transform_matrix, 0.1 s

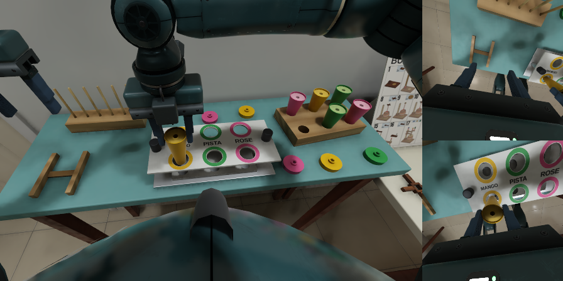R 345 70 144, 0 0 -100, 12 -99 0, 43. L 369 329 197, 0 1 -100, 12 -99 -1, 68. Base. Head 0 50. Camera 106 0 418, 64 0 -77, 0 -100 0
right matrix: 0.992 0.123 -0.003 0.345 0.123 -0.992 -0.003 0.070 -0.003 0.002 -1.000 0.144; gripper: 0.043
left matrix: 0.993 0.117 0.001 0.369 0.117 -0.993 0.005 0.329 0.002 -0.005 -1.000 0.197; gripper: 0.068
base: 0.000 0.000 0.000
head: 0.002 0.873

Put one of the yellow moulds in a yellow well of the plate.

right matrix: 0.992 0.123 -0.003 0.345 0.123 -0.992 -0.002 0.070 -0.003 0.001 -1.000 0.119; gripper: 0.038
